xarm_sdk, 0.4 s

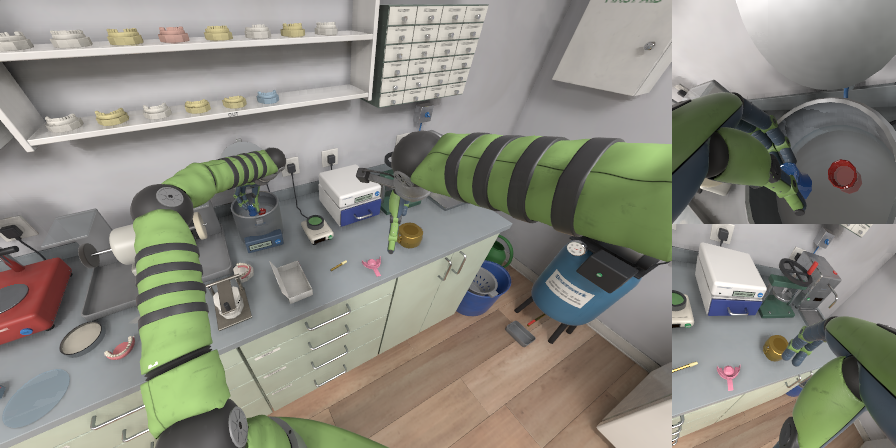R 520 41 348, 0 0 -100, 100 0 0, 118, tips 15 -28 141, 23 110 144, 6 110 144. L 693 579 151, -8 9 -99, -4 -100 -9, 31, tips 15 -18 147, 23 -63 144, 6 -64 144. Camera 53 29 745, 72 24 -65, 32 -95 0
right.set_servo_cartesian([519.7, 40.7, 347.6, -179.9, 0.1, 90.0])
right.set_gripper_position(850)
right.move_thumb(15.1, -27.7, 140.8)
right.move_index(23.2, 110.2, 143.8)
right.move_middle(6.2, 110.4, 143.8)
left.set_servo_cartesian([693.3, 578.9, 151.1, -174.9, 5.0, -2.1])
left.set_gripper_position(221)
left.move_thumb(14.8, -18.0, 147.1)
left.move_index(22.9, -63.1, 143.6)
left.move_middle(5.9, -64.4, 143.9)

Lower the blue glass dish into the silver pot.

right.set_servo_cartesian([519.6, 40.6, 347.7, -180.0, 0.0, 90.0])
left.set_servo_cartesian([692.2, 578.9, 103.1, -174.9, 5.0, -2.1])
left.set_gripper_position(114)
left.move_thumb(15.6, -28.4, 147.6)
left.move_index(21.9, -56.2, 141.5)
left.move_middle(5.9, -59.3, 141.8)
